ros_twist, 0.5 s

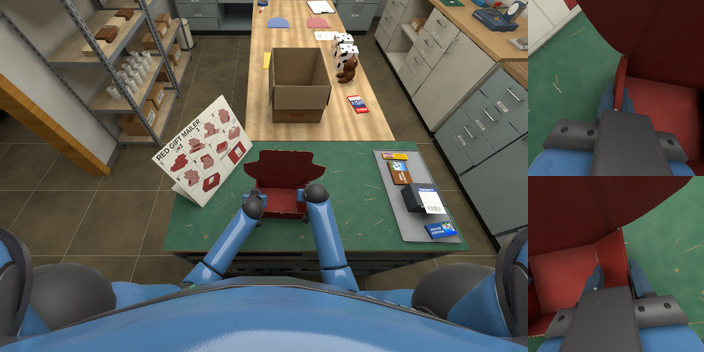R 487 -177 57, 42 -4 -91, -6 -100 2, 48. L 512 34 32, 66 -3 -75, -4 -100 0, 13. Base. Head 0 58. Camera 95 1 850, 53 0 -85, 0 -100 0

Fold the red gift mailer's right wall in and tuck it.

right_twist: {linear: {x: 0.019, y: -0.016, z: -0.042}, angular: {x: -0.01, y: -0.47, z: 0.01}}
right_gripper: {position: 0.034}
left_twist: {linear: {x: 0.000, y: 0.000, z: 0.000}, angular: {x: 0.00, y: 0.00, z: 0.00}}
left_gripper: {position: 0.000}
cmd_vel: {linear: {x: 0.000, y: 0.000}, angular: {z: 0.000}}
head: {pan: 0.00, tilt: 0.00}
